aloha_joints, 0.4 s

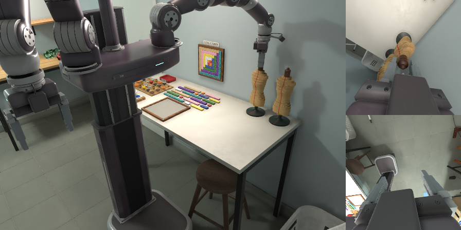R joints 41 16 13 119 0 32 -41, 307 -400 1203, 0 0 -100, 0 -100 0, 94. L joints 75 68 10 48 0 53 131, 201 720 1063, 0 0 -100, -44 90 0, 37. Torso joints 941. Base. Camera 888 -491 1514, -67 56 -49, 66 75 -6
[1.313, 1.192, 0.175, 0.842, 0.005, 0.931, 2.286, 0.39, 0.710, 0.283, 0.232, 2.069, 0.000, 0.560, -0.710, 1.00, 0.941, 0.000, 0.000, 0.000]

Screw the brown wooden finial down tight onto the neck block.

[1.313, 1.194, 0.174, 0.841, 0.005, 0.932, 2.287, 0.19, 0.710, 0.283, 0.232, 2.069, 0.000, 0.560, -0.710, 1.00, 0.941, 0.000, 0.000, 0.000]
